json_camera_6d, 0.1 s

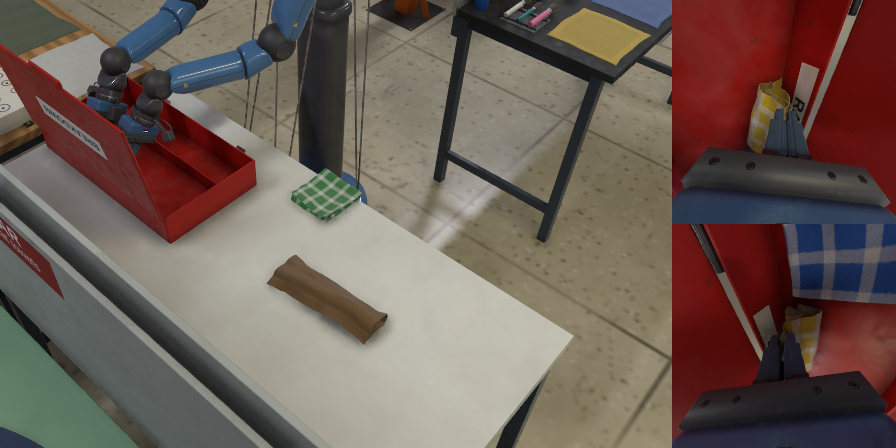R -620 -203 1858, -25 95 18, 54 -2 84, 9. L -543 -159 1811, -48 81 33, -53 3 -84, 4. Base. Camera 1305, 3 -69 -72
{"right": {"position": [-0.620, -0.203, 1.858], "rotation": [-0.808, -0.304, 0.505, 0.536, -0.022, 0.844], "gripper": 0.009}, "left": {"position": [-0.543, -0.159, 1.811], "rotation": [0.694, 0.585, -0.419, -0.534, 0.028, -0.845], "gripper": 0.004}, "base": [0.000, 0.000, 0.000]}

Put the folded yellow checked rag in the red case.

{"right": {"position": [-0.613, -0.202, 1.870], "rotation": [-0.812, -0.301, 0.501, 0.523, 0.009, 0.852], "gripper": 0.005}, "left": {"position": [-0.536, -0.157, 1.824], "rotation": [0.691, 0.587, -0.421, -0.516, -0.008, -0.857], "gripper": 0.001}, "base": [0.000, 0.000, 0.000]}
